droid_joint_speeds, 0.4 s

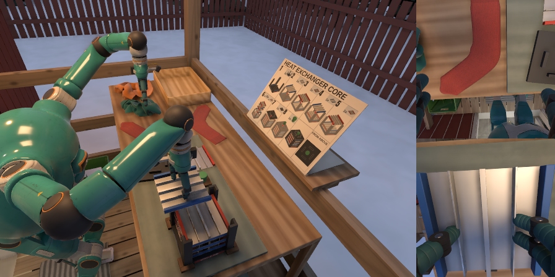R joints 136 84 -84 89 -68 106 120, 509 -322 211, 0 0 -100, -11 99 0, 61, tips 0 -39 145, 12 39 147, -12 40 146. L joints 146 78 -83 103 -57 105 -30, 439 207 244, 0 0 -100, 0 -100 0, 126, tips 0 75 145, 12 -74 147, -12 -74 147. Torso joints 379. Camera 436 -808 770, 23 75 -61, 96 -26 4

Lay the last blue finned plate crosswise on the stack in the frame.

[-0.18, -0.07, -0.04, -0.50, -0.19, -0.06, -0.50, 0.63, 0.000, 0.000, 0.000, 0.000, 0.000, 0.000, 0.000, 0.000, 0.000, 0.00, 0.00, 0.00, 0.00, 0.00, 0.00, 0.00, 0.00, 0.000, 0.000, 0.000, 0.000, 0.000, 0.000, 0.000, 0.000, 0.000, 0.000]
